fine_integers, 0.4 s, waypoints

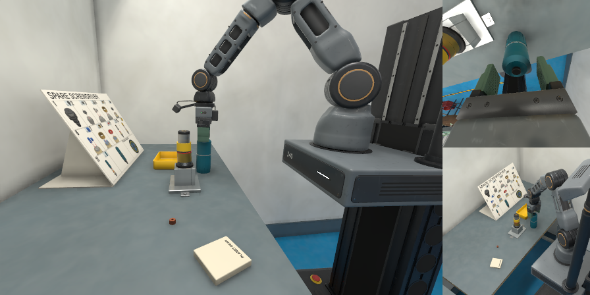R 443 -186 132, -1 0 -100, -9 -100 0, 70. Base. Camera 469 522 259, -12 -97 -23, -99 12 4
44277,-18560,13166,-31379,1432,131,6982,0,0,0

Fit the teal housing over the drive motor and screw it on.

44218,-18480,9042,-31378,1429,127,6982,3,-1,0
